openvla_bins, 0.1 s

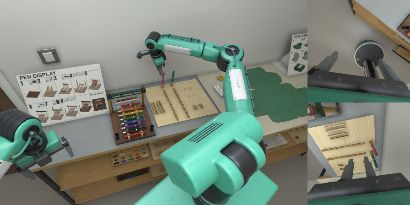R 38 -183 1093, 19 60 78, -29 -72 63, 28. L -324 195 592, -4 66 75, 78 -45 44, 110. Camera 915, 4 -66 -75

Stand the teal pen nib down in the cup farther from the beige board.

140 121 139 126 122 133 66 128 128 128 128 128 128 255
